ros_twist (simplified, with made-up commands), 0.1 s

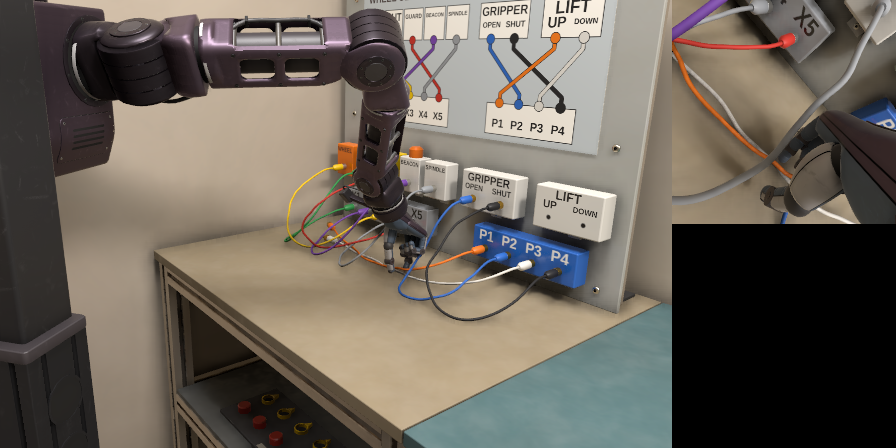R 397 -475 22, -13 2 -99, 82 -55 -12, 17, tips 13 19 104, 13 60 105, 5 37 62, -8 34 56, -18 33 50. Base. Camera -652 -627 408, 93 25 -28, 26 -97 1

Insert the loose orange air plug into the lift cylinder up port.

twist: {linear: {x: -0.025, y: 0.024, z: -0.003}, angular: {x: 0.00, y: 0.00, z: 0.00}}
gripper: {position: 0.017}
thumb: {thumb_x: 0.000, thumb_y: 0.000, thumb_z: 0.000}
index: {index_x: 0.000, index_y: 0.000, index_z: 0.000}
middle: {middle_x: 0.000, middle_y: 0.000, middle_z: 0.000}
ring: {ring_x: 0.000, ring_y: 0.000, ring_z: 0.000}
little: {little_x: 0.000, little_y: 0.000, little_z: 0.000}
cmd_vel: {linear: {x: 0.000, y: 0.000}, angular: {z: 0.00}}
